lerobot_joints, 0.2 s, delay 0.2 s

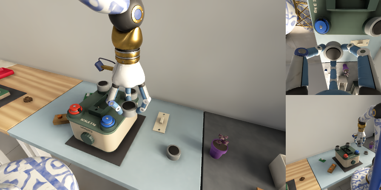R joints -37 6 -51 117 6 59 6, 414 -67 212, 1 -1 -100, 92 -38 1, 46, tips 0 -31 146, 26 15 145, -27 15 146. Torso joints 542. Base. Camera 133 -267 495, 72 39 -57, 51 -86 5
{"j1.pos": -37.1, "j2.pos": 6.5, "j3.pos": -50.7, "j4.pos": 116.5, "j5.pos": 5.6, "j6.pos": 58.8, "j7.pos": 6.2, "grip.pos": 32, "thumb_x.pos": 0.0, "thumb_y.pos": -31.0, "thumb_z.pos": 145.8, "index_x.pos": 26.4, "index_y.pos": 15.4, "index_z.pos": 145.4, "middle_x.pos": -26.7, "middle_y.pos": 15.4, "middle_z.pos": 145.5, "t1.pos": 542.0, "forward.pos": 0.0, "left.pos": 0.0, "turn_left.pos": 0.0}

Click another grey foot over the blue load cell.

{"j1.pos": -44.7, "j2.pos": -3.8, "j3.pos": -45.5, "j4.pos": 123.9, "j5.pos": -3.3, "j6.pos": 58.8, "j7.pos": 33.7, "grip.pos": 22, "thumb_x.pos": 0.0, "thumb_y.pos": -8.2, "thumb_z.pos": 136.5, "index_x.pos": -2.0, "index_y.pos": -0.9, "index_z.pos": 130.1, "middle_x.pos": 2.5, "middle_y.pos": -1.9, "middle_z.pos": 130.1, "t1.pos": 542.0, "forward.pos": 0.0, "left.pos": 0.0, "turn_left.pos": 0.0}
